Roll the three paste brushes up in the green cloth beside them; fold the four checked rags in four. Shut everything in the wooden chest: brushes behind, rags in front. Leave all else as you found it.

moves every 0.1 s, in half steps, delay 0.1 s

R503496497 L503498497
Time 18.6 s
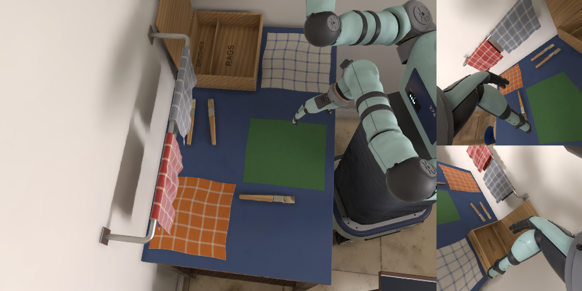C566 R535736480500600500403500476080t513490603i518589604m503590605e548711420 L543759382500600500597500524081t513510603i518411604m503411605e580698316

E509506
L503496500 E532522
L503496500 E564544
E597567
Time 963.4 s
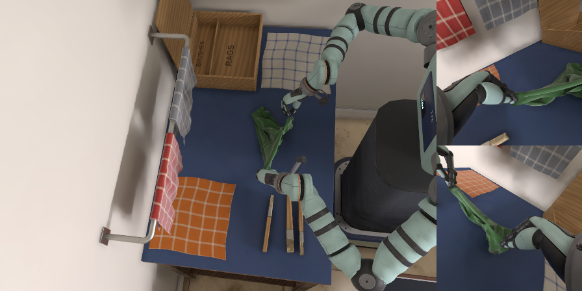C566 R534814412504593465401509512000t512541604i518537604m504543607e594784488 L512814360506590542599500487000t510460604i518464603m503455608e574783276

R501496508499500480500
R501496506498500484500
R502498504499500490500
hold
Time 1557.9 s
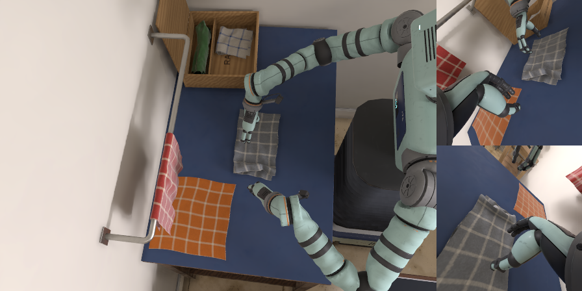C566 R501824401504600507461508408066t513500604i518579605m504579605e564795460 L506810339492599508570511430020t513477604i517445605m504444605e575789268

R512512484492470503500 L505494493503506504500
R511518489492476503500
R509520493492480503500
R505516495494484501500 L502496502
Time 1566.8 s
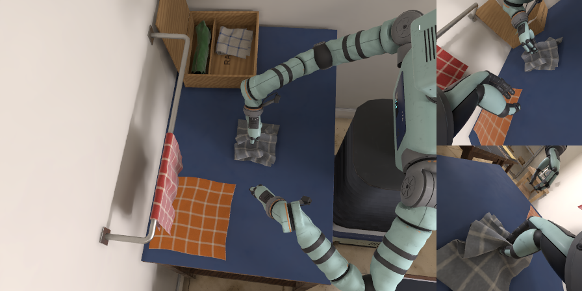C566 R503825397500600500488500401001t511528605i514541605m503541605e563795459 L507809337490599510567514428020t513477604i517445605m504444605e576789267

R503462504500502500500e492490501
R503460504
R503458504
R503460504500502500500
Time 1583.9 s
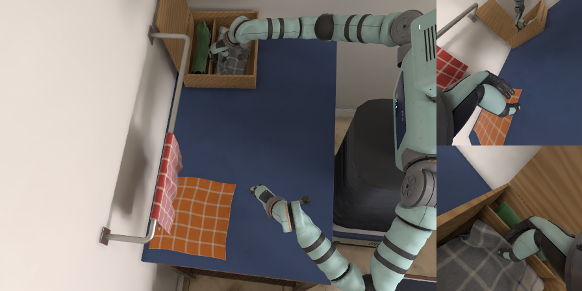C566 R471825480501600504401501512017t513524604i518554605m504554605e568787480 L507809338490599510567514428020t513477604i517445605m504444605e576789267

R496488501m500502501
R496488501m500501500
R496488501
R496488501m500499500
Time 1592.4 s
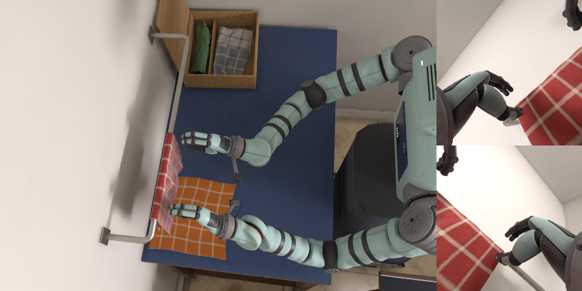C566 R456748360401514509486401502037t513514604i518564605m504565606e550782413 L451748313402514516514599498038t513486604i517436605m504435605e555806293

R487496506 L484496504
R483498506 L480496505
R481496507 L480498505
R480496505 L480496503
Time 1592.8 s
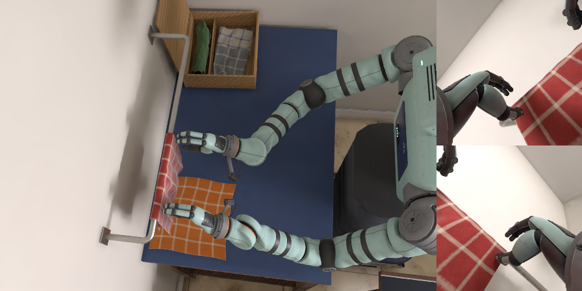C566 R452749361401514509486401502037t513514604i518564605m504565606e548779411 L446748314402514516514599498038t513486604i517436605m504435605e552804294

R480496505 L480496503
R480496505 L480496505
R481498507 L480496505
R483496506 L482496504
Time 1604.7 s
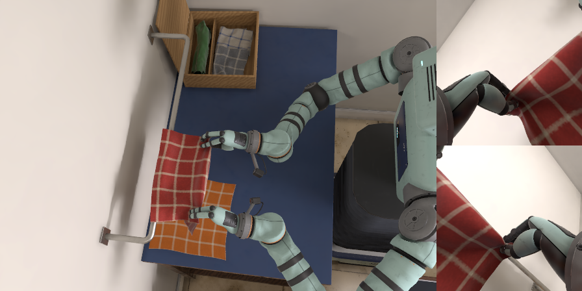C566 R470751362408538507462408504000t512530605i521539604m503541605e555792414 L464751313409538515538593495000t512471604i515460605m503461605e556764244

R541508509497502480500e506506503 L541508507497500478500
R540510511497500480500e503506508 L541508509497500478500
R537514517497500478500e503506510 L538512515497500478500
R534518526497502478500e504508516 L535520524495500478500
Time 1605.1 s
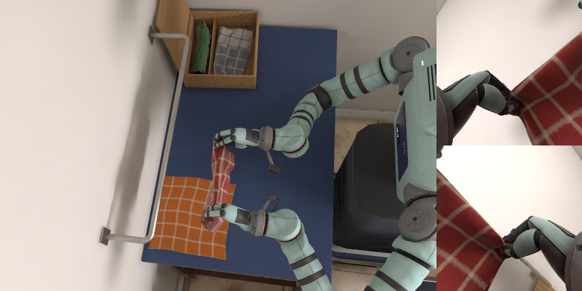C566 R479755364415552506448415506000t512530605i521538604m505541606e557794416 L473754315416552514552585494000t512471604i515460605m503461605e557760242

R532522532497502478500e505506524 L532524530495500478500
R531526534497500476500e504504530 L531524534497500476500
R529528537497500476500e502500532 L531524534497500476500
R529528537497500476500e502500534 L531526536497500476500
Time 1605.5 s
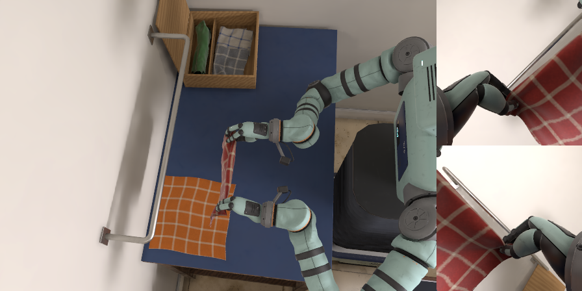C566 R486761370425566505434425508000t512530605i521538604m505541606e558795423 L480761321426566513566575492000t512471604i515460604m503461605e554761245

R531528534497500476500e504500530 L529528537497500476500
R531528534497502476500e510510517 L529526535497500476500
R529526537497502476500e512514515 L529528535497500476500
R529526537497500476500e512512517 L531528534497500476500
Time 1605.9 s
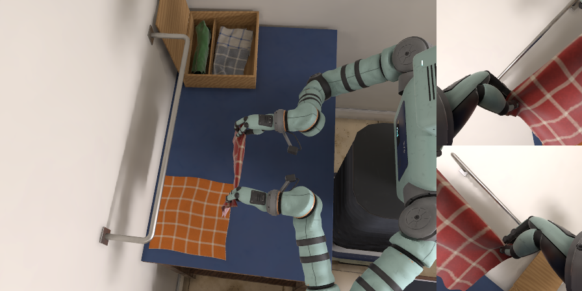C566 R493769378438578504422438510000t512530605i521538604m505541606e560797428 L487768329439579511578562491000t512471604i515460604m503461605e548763251

R531526538497500476500e517518510 L531526536497500478500
R533526540499500478500e524524501 L531524538497500478500
R533524540499500480500e528526496 L535524540497500480500
R535522540497502480500e525522503 L537522540498500482500
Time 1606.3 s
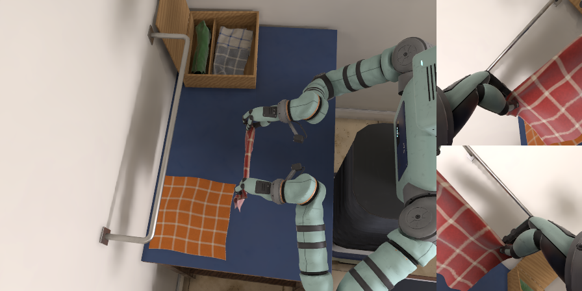C566 R500775386452588502413452510000t512530605i521538604m505541606e565802429 L493775337453588510587547490000t512471604i515460604m503461605e543766259

R537522540498502482500e520516518 L537520540498500482500
R538522542498500482500e522518513 L538520542495500480500
R538522542498500482500e525522503 L538522542496500482500
R538522542498502482500e523516509 L538522542498500482500e479504543
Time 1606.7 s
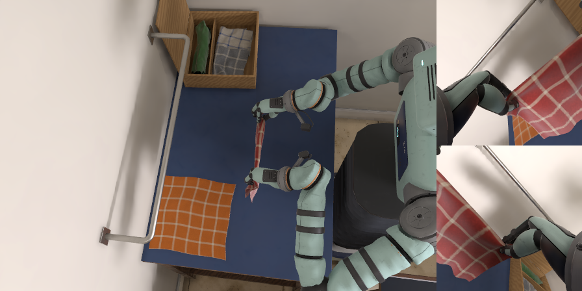C566 R508781395465594500407465511000t512530605i521538604m505541606e571807432 L502781346466594507593535489000t512471604i515460604m503461605e537769269

R537522540499500480500e523514509 L538522542498500482500e479488541
R537522540499500480500e525516505 L538522542498500482500e479486541
R535522540498500482500e524514511 L537520540498500482500
R535522538498500482500e523516503 L537520538498500482500
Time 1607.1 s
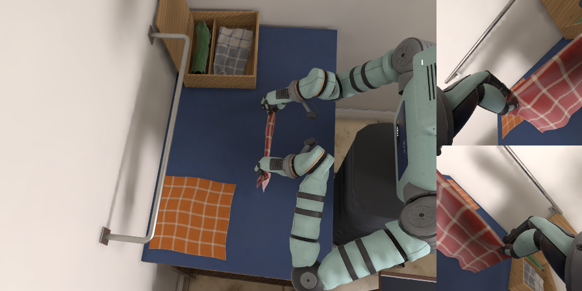C566 R516787404478598499403478512000t512530605i521538604m505541606e577810434 L510787355479598506597522488000t512471604i515460604m503461605e533767279

R533518536500502484500e522514497 L535518536498500484500
R530516530500500486500e513492553 L532514532500500484500
R530514526498500486500e509470600 L532512528500500486500
R530512526498502486500e510466595 L529512524498502488500
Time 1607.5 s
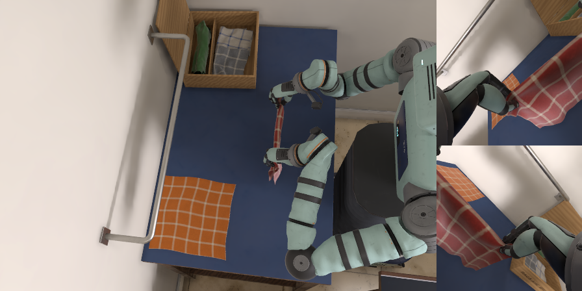C566 R524792413491600498401491512000t512530605i521538604m505541606e581809445 L518792363492600505599509488000t512471604i515460604m503461605e531766287

R523508521499500490500e509472567 L523508519499500492500
R516504512499500494500e507480541 L516504512499500494500
R509500505499500496500 L509500505
hold
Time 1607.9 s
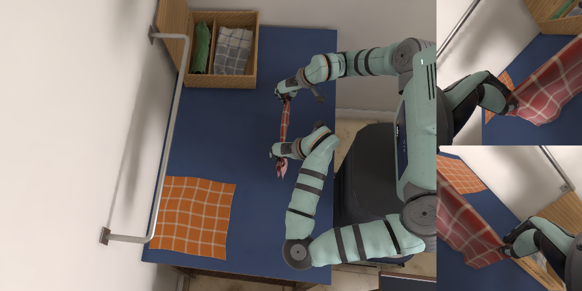C566 R528794416495600497401496512000t512530605i521538604m505541606e583805456 L521794366497600504599504488000t512471604i515460604m503461605e530766291

hold
hold
hold
hold
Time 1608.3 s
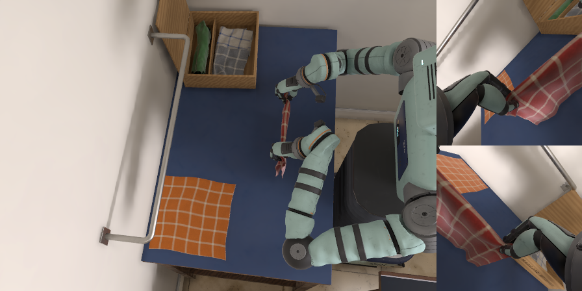C566 R528794416496600497401496512000t512530605i521538604m505541606e583805456 L522794366497600504599504488000t512471604i515460604m503461605e530766291

R502496498 L502496498
R501496496 L501496496
hold
L502498498
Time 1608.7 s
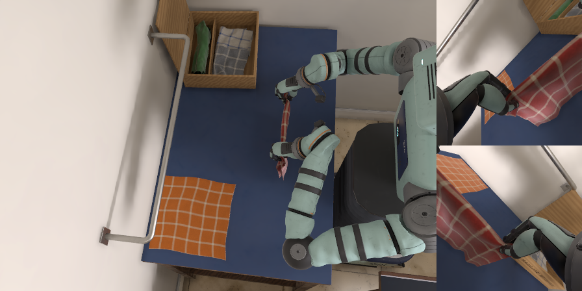C566 R527794416496600497401496512000t512530605i521538604m505541606e582805456 L522794366497600504599504488000t512471604i515460604m503461605e530766290

hold
hold
hold
hold
hold
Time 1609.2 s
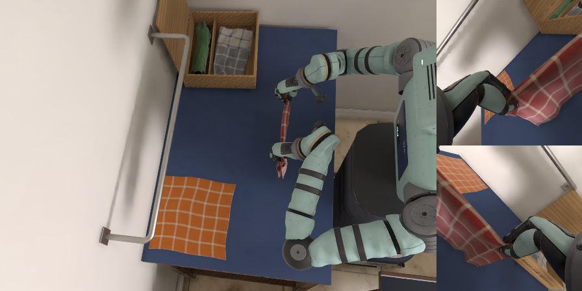C566 R527794416496600497401496512000t512530605i521538604m505541606e582805456 L522794366497600504599504488000t512471604i515460604m503461605e530766290

hold
hold
R504500498499500496500 L504500499499500496500
R504506498499500492500e496484519 L504506499499500492500
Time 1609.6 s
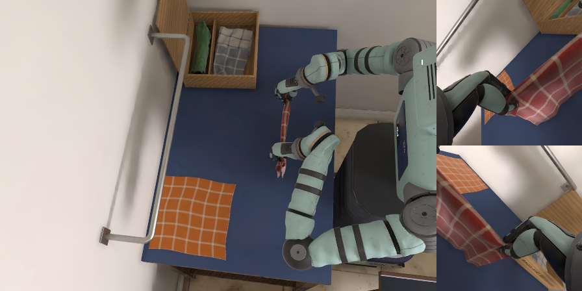C566 R528794416496600497401497512000t512530605i521538604m505541606e582804456 L522794366497600504599503488000t512471604i515460604m503461605e530766290

R504514498498500488500e498478529 L504514499498500488500
R504520498498500484500e496476529 L502522500498500484500
R498524500498500482500e495476525 L496526501498500482500
R490526499497500480500e492478517 L490528499497500480500
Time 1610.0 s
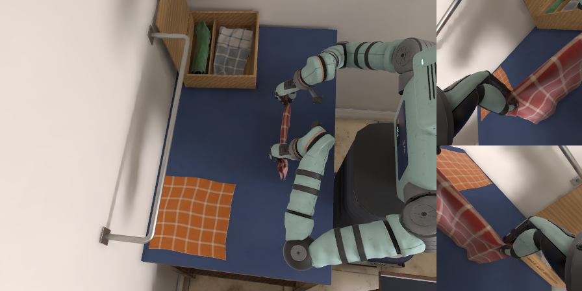C566 R528799415507600496401507512000t512530605i521538604m505541606e581798463 L522798366508600502599493488000t512471604i515460604m503461605e531770290

R482526500497500480500e489484509 L484526500498500482500
R478526503496500484500e489488506 L478526501500500484500
R474524503496500486500e488492500 L474526501500500486500
R470522504499500490500e488500487 L470524504499500490500
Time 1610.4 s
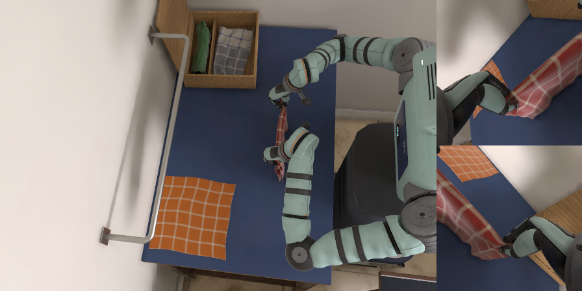C566 R524805416521598494403521512000t512530605i521538604m505541606e579795465 L518805366522598501597478488000t512471604i515460604m503461605e533775291

R468522502499500492500 L468522504499500492500
R470522502499500492500 L470522502499500492500
R468522502499500492500 L470524502499500492500
R468522502499500492500 L468524502499500492500
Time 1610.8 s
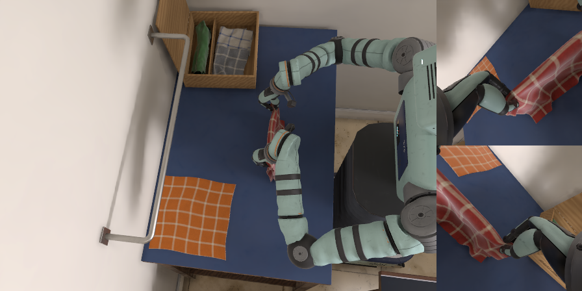C566 R517811417528596493405529512000t512530605i521538604m505541606e576796460 L511811367529596500595471488000t512471604i515460604m503462605e534779293

R468522504499500494500 L468522504499500492500
R468522504499500494500 L468522504499500494500
R470522502499500494500e484508472 L470522504501500494500
R472520502499500494500e484506472 L470522502501500494500
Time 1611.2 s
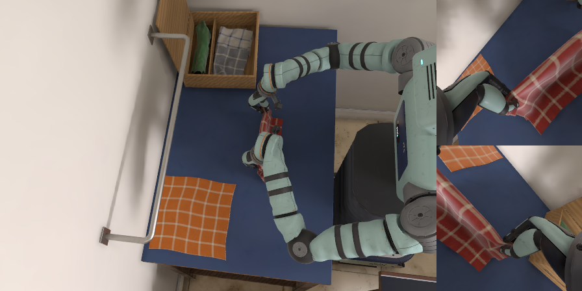C566 R509817418535593492407536512000t512530605i521538604m505541606e573797455 L503817368536593499593464488000t512471604i515460604m503462605e534780297

R474520501499500494500 L472520502499498494500
R474518503499500494500 L474518501499500496500
R474518503499500496500 L476518503499500496500
R476518503501500496500 L476518503499500496500
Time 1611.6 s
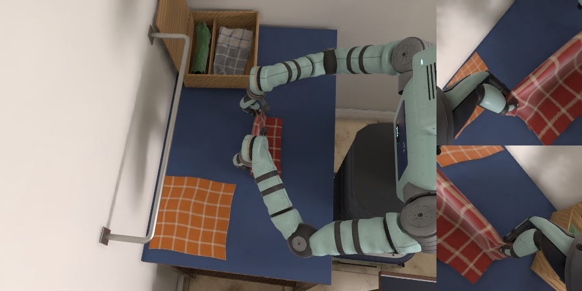C566 R503822419540591491409541511000t512530605i521538604m505541606e569797451 L497822369540591498591460488000t512471604i515460604m503462605e535781301

R476518501501500496500 L476518501499500496500
R476518501499500496500 L476518501499500496500
R476516503499500496500 L476516503499500496500
R478516503499500496500 L476516503499500496500
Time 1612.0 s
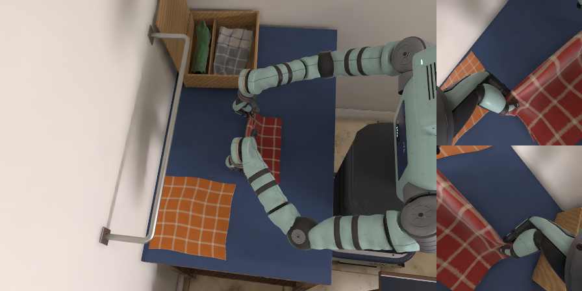C566 R497827419544589491411545511000t512530605i521538604m505541606e565795447 L491827370545590498589456489000t512471604i515460604m503462605e534780307

R478516503500500498500 L478516503499500496500
R480514503500500498500 L480514501499498496500
R482510500499500496500 L482512500
R484510500 L484510500500500498500
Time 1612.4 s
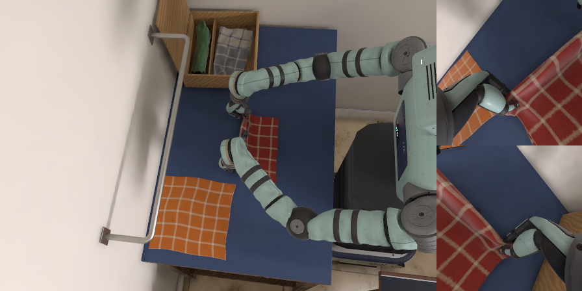C566 R492831420547588490413548510000t512530605i521538604m505541606e561792444 L486831370548588497587452490000t512471604i515460604m503462605e534778313

R486508500500500498500 L486508502
R488506502 L488506502500500498500
R492502501 L494504501
R496502501500500500500 L498500498
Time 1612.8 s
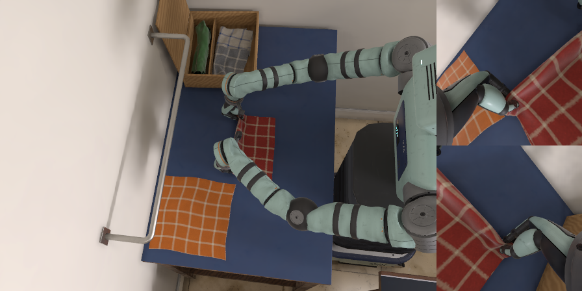C566 R488833420549587490414550510000t512530605i521538604m505541606e559790441 L482833371550586497586450490000t512471604i515460604m503462605e534776318

L500498498
hold
hold
hold
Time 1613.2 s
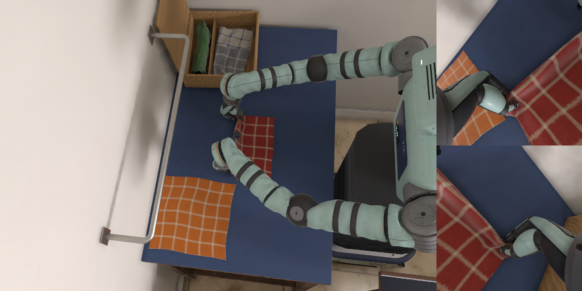C566 R488834420549587490414550510000t512530605i521538604m505541606e558790441 L481834371550587497586450490000t512471604i515460604m503462605e534776319

hold
hold
L503496496
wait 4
Rt502510497i497498499m499500499 Lt501492498i502506498m501498500
R502496498t501499499i497510502m499510500 Lt501501500i502493501m500489501
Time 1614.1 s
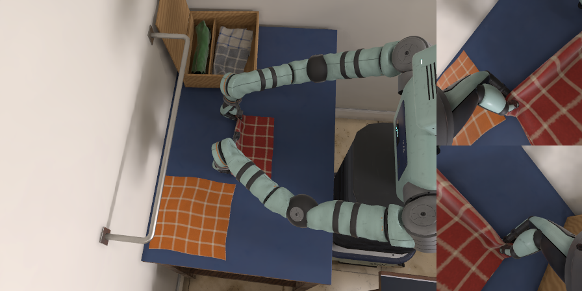C566 R488834420549587490414550510000t512530605i521538604m505541606e558790441 L481834371550587497586450490000t513471604i515460605m503462605e534776319

Rt501491500i499518502m499514500 Lt500507501i502484502m500485501
Rt502489500i499520501m500514500 Lt500508501i500482501m500487500
Rt501491500i499516500m500510500 Li500485500m500490500
Rt500496500i499507499 Li500494499
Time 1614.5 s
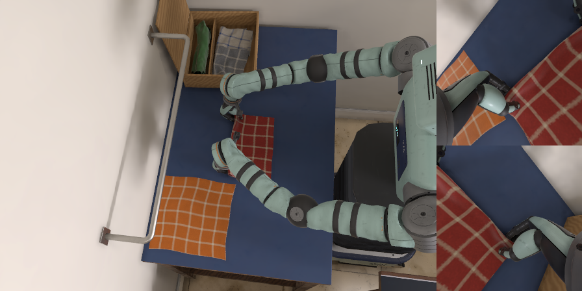C566 R487834420549587490414550510020t513522605i518555606m504555605e558790441 L481834371550587497586450490018t513477605i517446606m503447605e534776319

Li500499499
hold
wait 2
R502494500 L502494500
R500494500
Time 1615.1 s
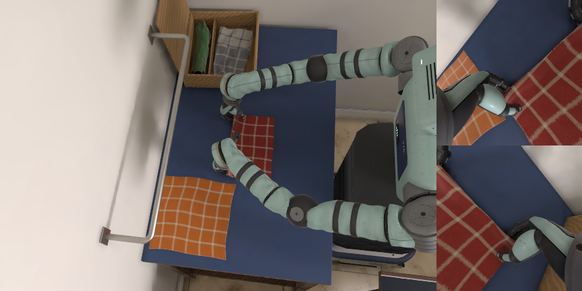C566 R487834420549587490414550510026t513520605i518559605m504558605e558790441 L481834371550587497586450490024t513479605i517443605m503443605e534776319

L502494498
R500494498 L500494498
R498494498 L498494498
R496492501 L498492498
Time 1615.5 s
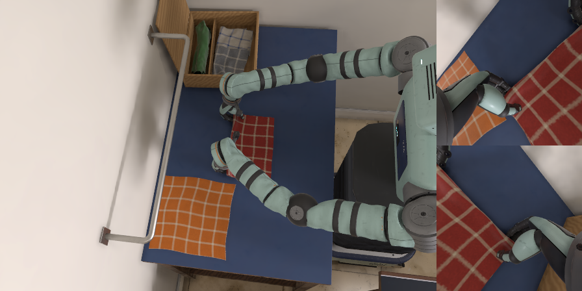C566 R486833420549587490414550510026t513520605i518559605m504558605e557789441 L480833371550587497586450490024t513479605i517443605m503443605e534775320

R494490501502500502500 L496490499500500502500
R492488499502500504500 L494488499501500504500
R490486499501500506500 L492486499501500506500
R490486499501500506500 L490486499501500506500
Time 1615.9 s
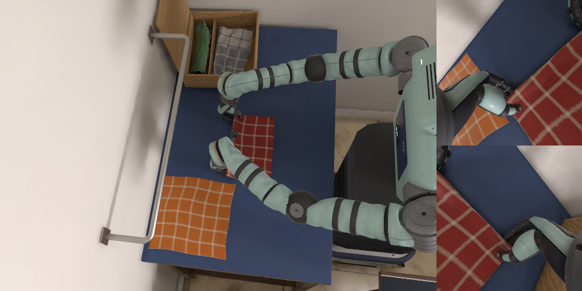C566 R484832421548587491413548511026t512520605i518559605m504558605e556787440 L479832371548588497587452490024t513479605i517443605m503443605e534773321

R492484501501500506500 L492482499501500506500
R494480501501500508500 L494478501501500508500
R496474501502500512500 L496474499502500512500
R500470500502498516500 L500472498504500516500
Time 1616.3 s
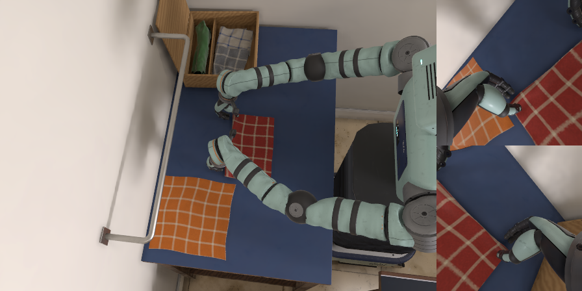C566 R482829421543590491411543511026t512520605i518559605m504558605e556787441 L476828372543590498590457489024t513479605i517443605m503443605e533773319

R508468499500494516500 L508472497504500518500
R516470500500490514500 L514476496503500520500
R525472503500482514500 L520482497503500522500
R531474506500476512500 L524488497503500524500
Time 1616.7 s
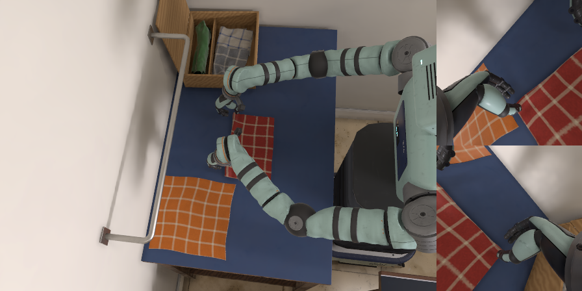C566 R483823422532595494405532505026t513520605i518559605m504558605e561790447 L477824372529596500595471488024t513479605i517443605m503443605e533777309

R535474508500474512500 L528490496503500524500
R537474507498474512500 L528490496503500522500
R535476506497474510500 L528490496503500522500
R531478506499476508500 L526492499505500520500
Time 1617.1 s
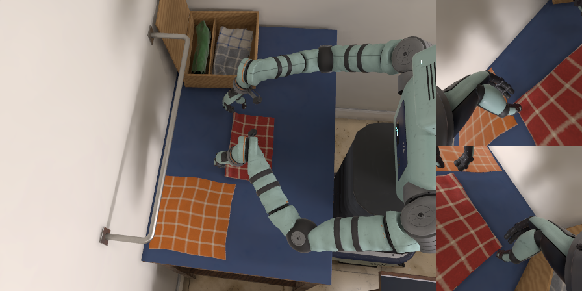C566 R490818423522598499403522486026t512520605i518559605m504558605e569794455 L482822371511599502599489488024t513479605i517443605m503443605e535782300

R525484505499482506500 L518494498504500514500
R516490502499488504500 L512496498501500510500
R508492501
hold
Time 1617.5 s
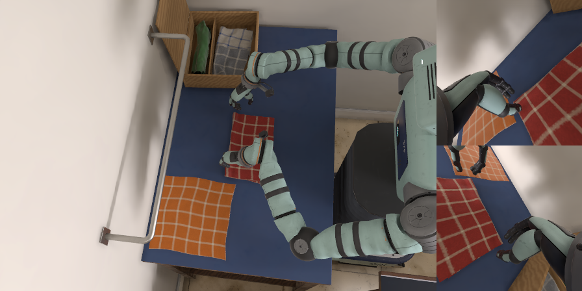C566 R495815425517598501405517474026t512520605i518559605m504558605e572795458 L485821371500600504599500488024t513479605i517443605m503443605e536784297

hold
hold
hold
L504502498
L502508498
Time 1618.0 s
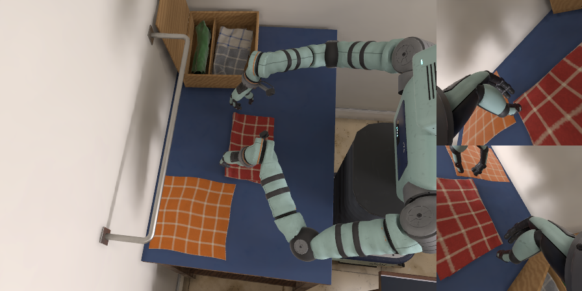C566 R495815425518598501405517474026t512520605i518559605m504558605e572795458 L485822371501600504599500488024t513479605i517443605m503443605e536784297

L499518496
L499526494
L501530494
L501532494
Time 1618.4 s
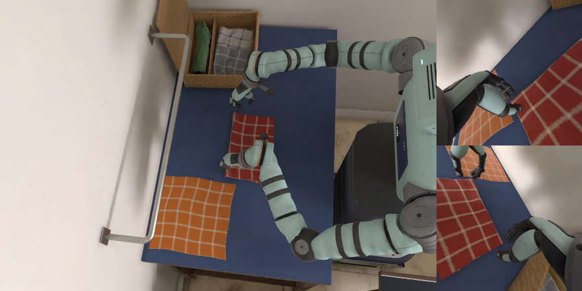C566 R495815425518598501405517474026t512520605i518559605m504558605e572795458 L484827370501600503599500488024t513479605i517443605m503443605e538786297

L501528496
L501524496
L501518496
L502510498
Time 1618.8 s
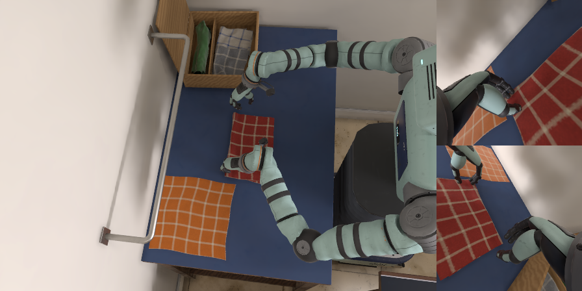C566 R495815425518598501405517474026t512520605i518559605m504558605e572795458 L484833370501600503599499488024t513479605i517443605m503443605e539789297

L502508500
L502506500
L502502498
L502500498
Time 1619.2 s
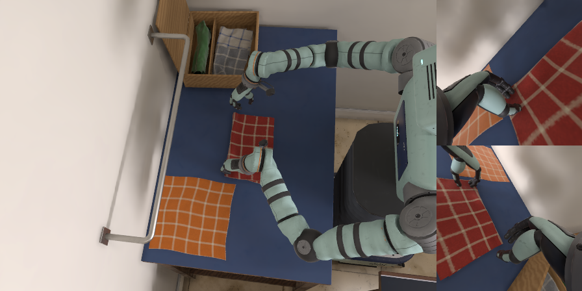C566 R495815425518598501405517474026t512520605i518559605m504558605e572795458 L484836370501600504599500488024t513479605i517443605m503443605e540789297

hold
hold
Lm501500500
hold
L500498498
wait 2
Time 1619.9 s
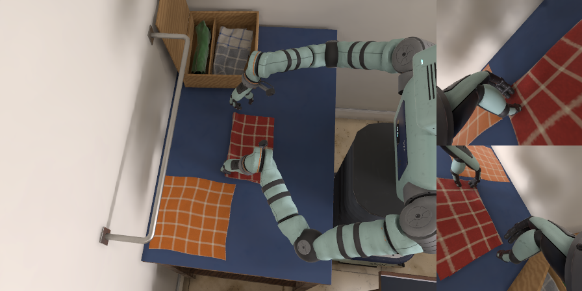C566 R495815425518598501405517474026t512520605i518559605m504558605e572795458 L484836370501600503599500488023t513479605i517443605m504443605e540789298

L502498500t500496500i500503500m500502500
Lt500494500i500505500m500504500
Li500505500
Lt500494500i500505500m499504501
Lt500494500i500505500m499504501
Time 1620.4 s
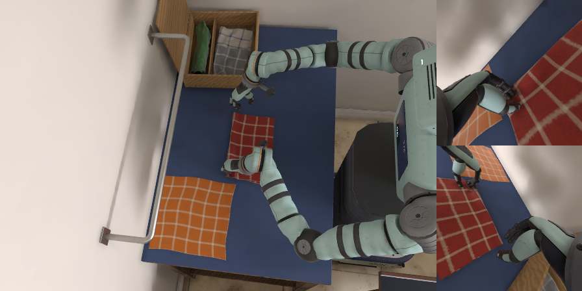C566 R495815425518598501405517474026t512520605i518559605m504558605e572795458 L484836370501600503599500488014t513474605i517448605m504447605e540789298

Lt500494500i500505500m500505500
Lt500494500i500506500m500506500
Lt500494500i500506500m500506500
Lt499493500i500506500m500505500
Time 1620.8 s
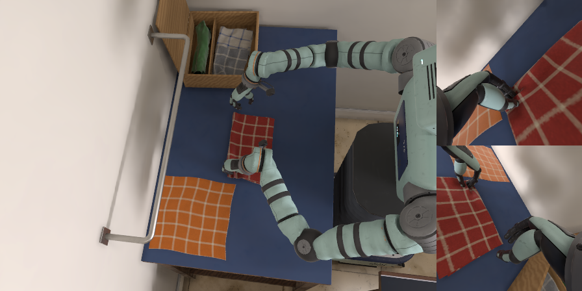C566 R495815425518598501405517474026t512520605i518559605m504558605e572795458 L484836370501600504599500488002t513468605i518453606m503453606e540789298

Lt499492499i500507499m500506500
Lt500492499i500508498m500506500
Lt500496499i500504499m500506500
Lt500489497i499506498m500503498
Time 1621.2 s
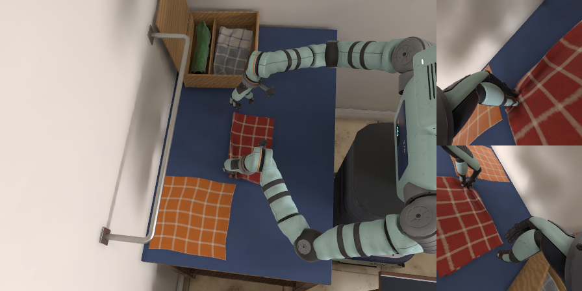C566 R495815425518598501405517474026t512520605i518559605m504558605e572795458 L484836370501600504599500488000t513467606i518456606m503458607e539789298

Lt501484495i499509497m501503497
Lt501480494i499512496m501504497
hold
hold
hold
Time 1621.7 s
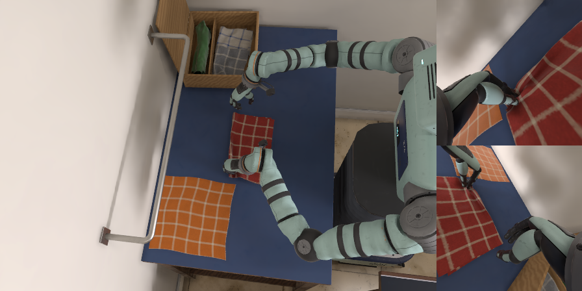C566 R495815425518598501405517474026t512520605i518559605m504558605e572795458 L484836370501600504599500488000t513465606i520456606m504457606e540789298

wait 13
L500498498
L498496498
L498496498
L498494500
L496494501
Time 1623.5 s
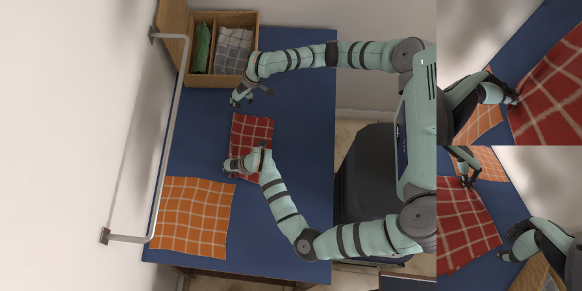C566 R495815425518598501405517474026t512520605i518559605m504558605e572795458 L483835370501600503599500488000t513465606i520456606m504457606e539789298

L494494501
L496496501
L496496501
L496496501
